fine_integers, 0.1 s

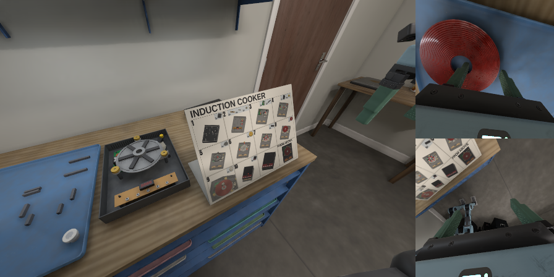R 402 -420 1155, 0 0 -100, 0 -100 0, 110. L 339 683 888, -1 0 -100, 95 31 -1, 69. Base. Camera 203 -11 1305, 75 -10 -65, -13 -99 0
40193,-42012,115480,-31416,10,-11,11000,33878,68288,88808,-18432,-25375,58,6864,0,0,0

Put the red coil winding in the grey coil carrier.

40203,-42005,115476,-31416,11,-9,11000,33877,68288,88808,-18428,-25382,47,2864,1,-3,1
